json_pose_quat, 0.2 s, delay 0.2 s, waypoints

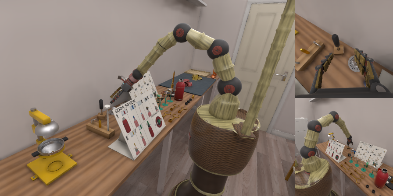R 790 -169 153, 65 14 -74, 20 -98 0, 77. Base. Camera 442 913 652, 7 -92 -39, -99 -10 7
{"arm": {"position": [0.790, -0.169, 0.153], "rotation": [0.038, -0.929, -0.092, -0.356], "gripper": 0.077}, "base": [0.000, 0.000, 0.000]}

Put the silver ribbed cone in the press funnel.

{"arm": {"position": [0.779, -0.234, 0.108], "rotation": [0.027, -0.930, -0.072, -0.359]}, "base": [0.000, -0.001, 0.001]}
